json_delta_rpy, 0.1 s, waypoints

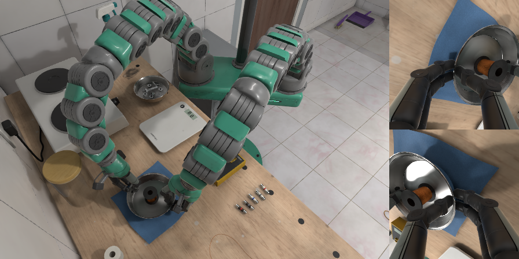R 690 -335 35, 9 33 -94, -25 -90 -34, 0, tips 0 -8 145, 12 6 147, -12 5 146. L 726 -201 35, 8 -37 -93, -25 -91 34, 0, tips 0 8 145, 12 -5 146, -12 -6 147. Camera 1032 -94 796, -62 -8 -78, -12 99 0

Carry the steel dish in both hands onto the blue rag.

{"right": {"position": {"x": 0.4, "y": 0.0, "z": -1.2}, "rotation": {"roll": 0.0, "pitch": -0.1, "yaw": 0.2}, "thumb": {"thumb_x": 0.0, "thumb_y": -1.4, "thumb_z": 0.2}, "index": {"index_x": 0.0, "index_y": 2.8, "index_z": 0.4}, "middle": {"middle_x": 0.0, "middle_y": 2.8, "middle_z": 0.5}}, "left": {"position": {"x": -0.2, "y": 0.0, "z": -1.6}, "rotation": {"roll": -0.1, "pitch": 0.1, "yaw": 0.1}, "thumb": {"thumb_x": 0.0, "thumb_y": 1.6, "thumb_z": 0.1}, "index": {"index_x": 0.0, "index_y": -2.8, "index_z": 0.3}, "middle": {"middle_x": 0.0, "middle_y": -2.7, "middle_z": 0.5}}}
